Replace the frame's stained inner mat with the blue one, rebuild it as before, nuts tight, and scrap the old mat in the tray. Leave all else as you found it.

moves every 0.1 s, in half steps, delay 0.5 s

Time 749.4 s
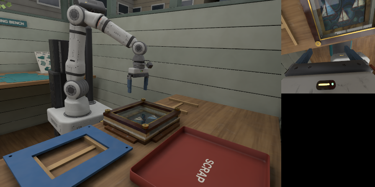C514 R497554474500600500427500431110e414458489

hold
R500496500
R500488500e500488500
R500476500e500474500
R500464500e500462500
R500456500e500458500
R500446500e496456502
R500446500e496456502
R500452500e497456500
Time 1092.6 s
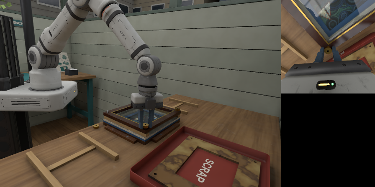C514 R507569394500600500598500518025e445450428

R500498500500624498500
R500498500500624500500
R500498500500624500500
R500498500500624498500
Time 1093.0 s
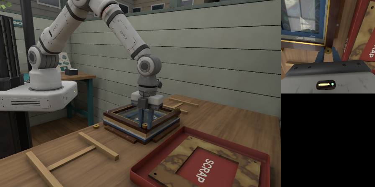C514 R507569394499600500576500435025e445450428

R500498500500624498500
R500498500502624498500
R500498500502624500500
R500498500502624500500
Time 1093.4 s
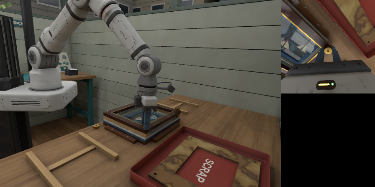C514 R507569394499600500497500400025e445450428

R500498500500622500500
R500498500500622500500
R500498500500624498500
R500498500500624498500
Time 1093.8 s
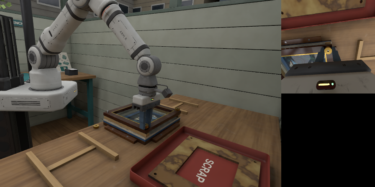C514 R507569394500600500420500440025e445450427

R500498500500624500500
R500498500500624500500
R500498500500624500500
R500498500500624500500
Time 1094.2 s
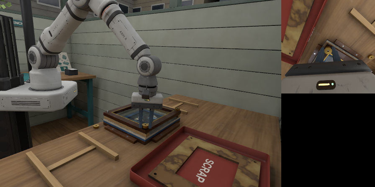C514 R507569394500600500401500513025e445450427

R500498500500616498500
R500498500500574498500
R500498500500528500500
hold
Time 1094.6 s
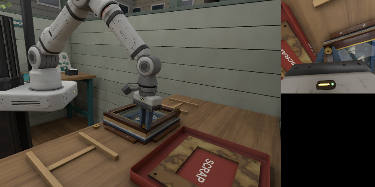C514 R507569394500600500459500591025e445450427

hold
R500498500500450500510
R500498500500400500506
R500498500500378500500
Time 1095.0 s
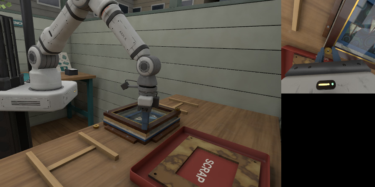C514 R507569394500600500522500598025e445450428

R500500500500378500500
R500500500500376500500
R498500500500376500500
R498500500500376500500
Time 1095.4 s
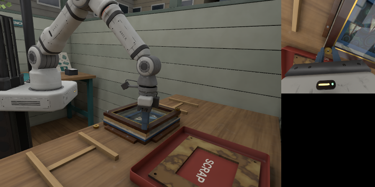C514 R507569394500600500501500600025e445450427

R500500500498376500500
R500500500498376500500
R500500502500378500500
R500500500500378502500
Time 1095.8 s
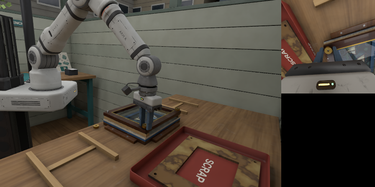C514 R507569394500600500423500563031e445450427

R500500500500376502500
R500500500500376500500
R498498500500376500500
R498498500500376500500
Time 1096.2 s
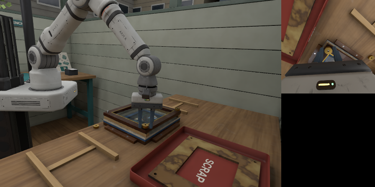C514 R507569394500600500402500479031e445450427

R500500500500376500500
R500500500500376500500
R500500500498376500500
R500500500498378500500
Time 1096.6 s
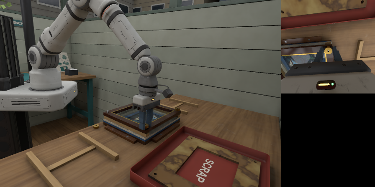C514 R507569394500600500445500416031e445450427

R500500500500378500500
R500500500500376500500
R500498500500376500500
R500498500500376500500
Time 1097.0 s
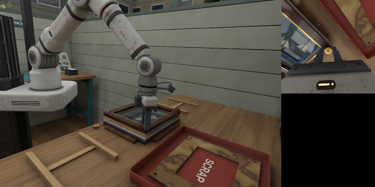C514 R507569394499600500542500409031e445450427

R500500500500378500500
R498500500500378500500
R500500500498384500500
R500498500500426500500
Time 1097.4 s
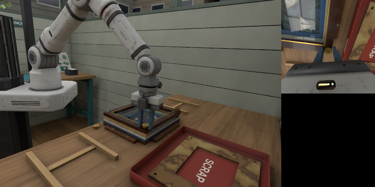C514 R507569394500600500594500465031e445450427

R500500500500472500500
hold
hold
R500498500500500500469
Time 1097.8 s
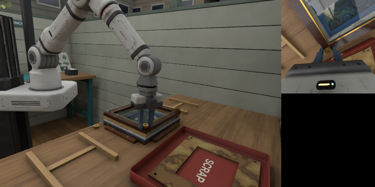C514 R507569394500600500580500560031e445450428

hold
hold
hold
R500500500500508500500
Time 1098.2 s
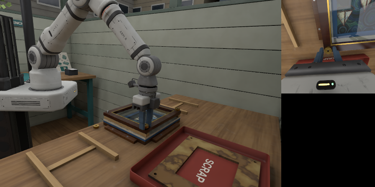C514 R507569394500600500565500576031e445450428

R500500500500546500500
R500500500500588500500
R500500500500610500500
R500500500500616498500
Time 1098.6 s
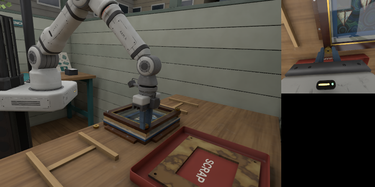C514 R507569394500600500565500576025e445450428

R500500500500616498500
R500500500500616498500
R500500500500616498500
R500500500500616498500
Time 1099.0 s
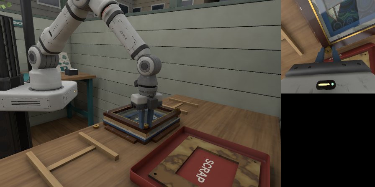C514 R507569394500600500590500543025e445450428

R500500500500616498500
R500500500500616498500
R500500500500614498500
R500500500500614500500
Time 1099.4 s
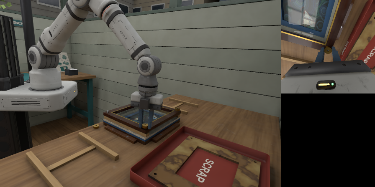C514 R506569394499600500588500452025e445450428

R500500500500616500500
R500500500500616500500
R500500500500616500500
R500500500500616498500
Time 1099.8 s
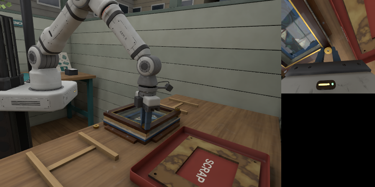C514 R506569394500600500523500403025e445450427

R500500500500616498500
R500500500500612500500
R500500500502592500500
R500500500502570498500
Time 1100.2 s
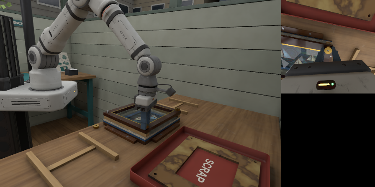C514 R506569394499600500443500418025e445450427

R500500500500560498500
R500500498500558500500
R500500498500558500500
R500500500500558500500
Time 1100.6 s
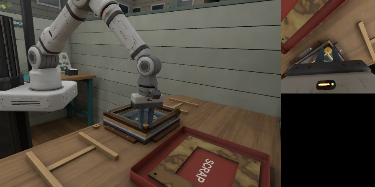C514 R507569394500600500403500474025e445450428

R500500500500558500500
R500500500500556500500
R500500500500556500500
R500500500500558500500
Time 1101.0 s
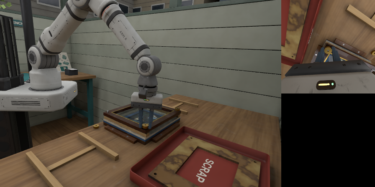C514 R507569394500600500403500523025e445450427

R500500500500558500500
R500500500500556498500
R500500500500556498500
R500500500500558500500
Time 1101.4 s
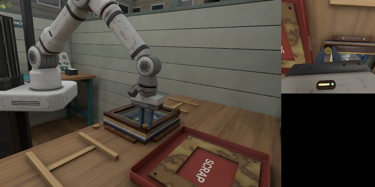C514 R507569394500600500421500561025e445450427

R500500500500558500500
R500500500500558500500
R500500500500558500500
R500500500500558500500
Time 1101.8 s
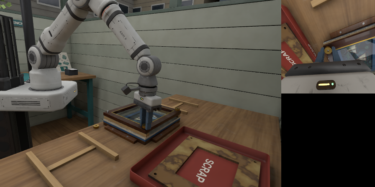C514 R507569394500600500452500588025e445450427

R500500500500558500500
R500500500500556500500
R500500500500536500500
R500500500500496500500
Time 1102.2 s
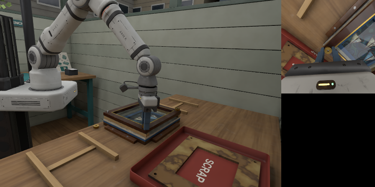C514 R507569394500600500487500599025e445450427

hold
hold
hold
hold
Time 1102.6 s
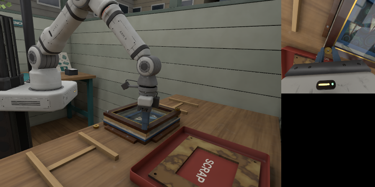C514 R507569394500600500525500597025e445450427

R500500500500498500511
hold
hold
hold
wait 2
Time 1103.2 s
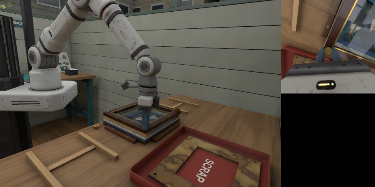C514 R507569394500600500520500598025e445450427

R498474500500498500500
R496450502500492500500
R488446505500472500500
R477460510500448500503
R467478515500420500500
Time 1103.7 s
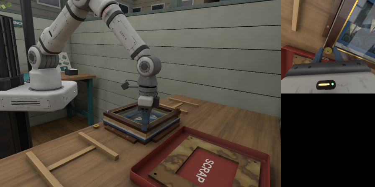C514 R507569394500600500520500598036e445450427

R456492521500400500500
R452500522500390500500
R452500522500388500500
R452500522500388502500
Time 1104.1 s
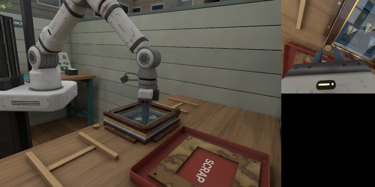C514 R505561395500600500506500600036e440444430

R452500522500388502500
R454500520500386500500
R454498520500386500500
R452498522500388500500
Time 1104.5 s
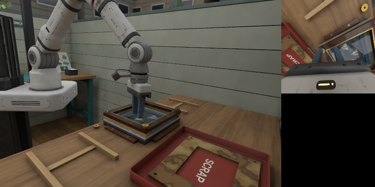C514 R496559399501600500438500579039e434438432

R452500522500388500500
R452500522500388500500
R452500520498388500500
R452500520498388500500
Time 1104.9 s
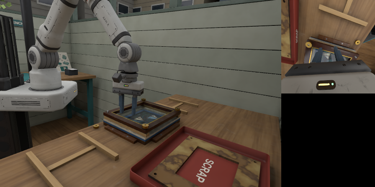C514 R486559403500600500400500509039e429433435

R452500522500388502500
R454498522500388502500
R454500520500388500500
R452500520498388500500
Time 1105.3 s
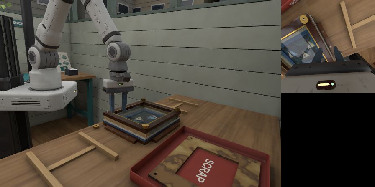C514 R477559408501600501419501442039e425430437

R452500520498388500500
R454500522500392502500
R458506519500400502500
R469528514500422500500
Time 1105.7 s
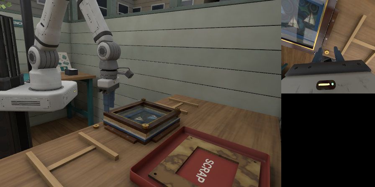C514 R467559412500600500487500401039e419426440

R479548510500448500500
R490560505500474500500
R496556502
R500534500
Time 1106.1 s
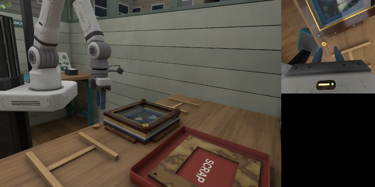C514 R456559417500600500569500428039e413422443

hold
hold
hold
R500524500
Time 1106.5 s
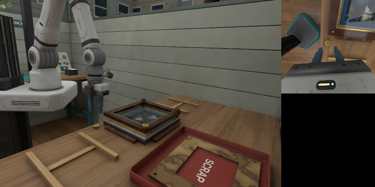C514 R453569419500600500589500454039e420427438

R500546500
R500552500500500502500
R500542500
R500534502
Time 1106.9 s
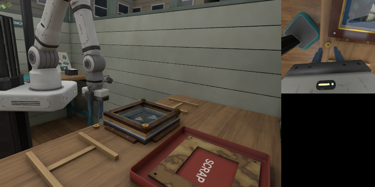C514 R453572419500600500589500454039e422428437

R500528502
R500516500
hold
hold
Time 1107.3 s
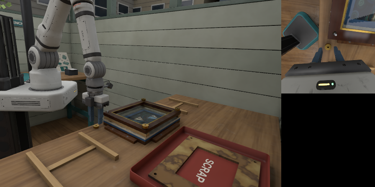C514 R453580419500600500589500454039e428433434

R498500500500500500461
hold
hold
hold
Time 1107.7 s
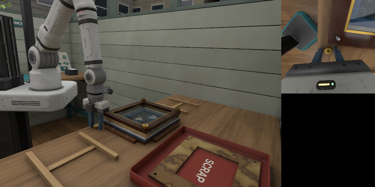C514 R453585419499600500589500454039e432437431

hold
hold
hold
hold
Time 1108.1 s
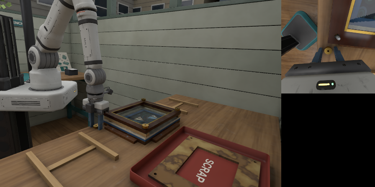C514 R453586419500600500589500454031e432437431

R500474500
R500444500
R500416500
R500408502500498500500
R504426504500486500500
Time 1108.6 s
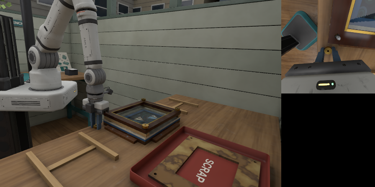C514 R453586419500600500589500454025e432437431

R505452508500468500500
R513478515500442500500
R518494524500418502500
R524500528500402500500
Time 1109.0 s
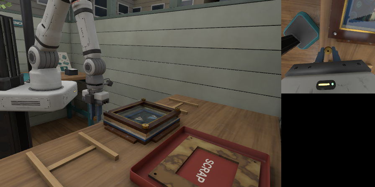C514 R453573419500600500589500454025e424430436

R524500530500396500500
R522500530500394500500
R520500530500400500500
R518500523500418500500
